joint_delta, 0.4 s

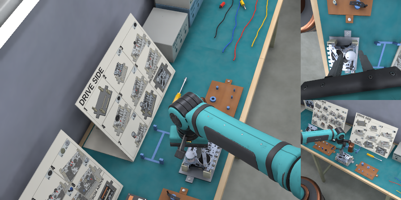R joints 11 -2 112 0 69 46, 607 -105 862, 0 0 -100, 84 55 0, 42. Camera 178 419 2014, 45 -42 -79, -77 -63 -10

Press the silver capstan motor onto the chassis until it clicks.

R499485426500589501499
